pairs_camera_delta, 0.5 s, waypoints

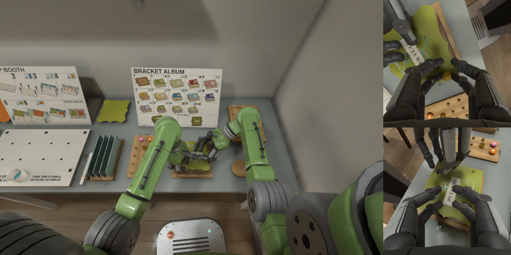R 40 113 769, -67 58 47, -34 -79 51, 20, tips 19 -18 147, 18 18 147, -18 18 146, -18 -17 146. L -44 156 750, 12 59 80, -45 75 -48, 12, tips 18 14 147, 18 -14 147, -18 -16 148, -18 16 148. Base. Head -5 57. Camera 783, 0 -55 -84

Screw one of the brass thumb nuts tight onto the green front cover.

R: position x=+0 y=+4 z=+4 rotation rx=-0.3 ry=+0.0 rz=+0.0 grip=+1 thumb thumb_x=+0 thumb_y=+0 thumb_z=+0 index index_x=+0 index_y=+1 index_z=+0 middle middle_x=+0 middle_y=+3 middle_z=+1 ring ring_x=+0 ring_y=-6 ring_z=+2 | L: position x=-17 y=+9 z=-3 rotation rx=-0.7 ry=+37.1 rz=+56.7 grip=-1 thumb thumb_x=+0 thumb_y=+0 thumb_z=+0 index index_x=+0 index_y=+0 index_z=+0 middle middle_x=+0 middle_y=+8 middle_z=-3 ring ring_x=+0 ring_y=-9 ring_z=-3 | base forward=+0 left=+0 turn_left=+0.0
